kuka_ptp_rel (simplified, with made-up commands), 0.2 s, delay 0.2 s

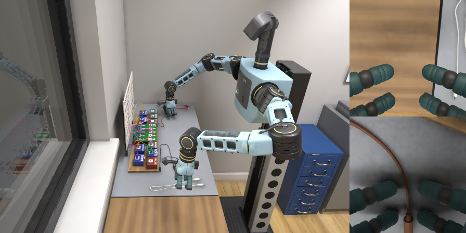R joints 68 68 -100 82 -95 59 -94, 444 -441 -7, -1 -1 -100, 34 -94 0, 20, tips 19 -18 109, 19 18 109, -19 18 109, -19 -18 109. L joints 107 81 -121 112 -97 70 -58, 435 379 135, 12 0 -99, 0 -100 0, 27, tips 19 22 109, 19 -21 109, -19 -22 109, -19 21 109. Torso joints 739. Base. Camera 527 1123 854, -7 -87 -48, -100 6 4

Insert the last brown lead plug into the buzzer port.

R: PTP_REL {A1 0.01, A2 0.06, A3 0.02, A4 0.00, A5 0.03, A6 0.04, A7 -0.07}
R: GRIP(20.1)
L: PTP_REL {A1 -0.01, A2 -0.07, A3 0.00, A4 -0.08, A5 0.05, A6 -0.01, A7 -0.03}
L: GRIP(26.9)
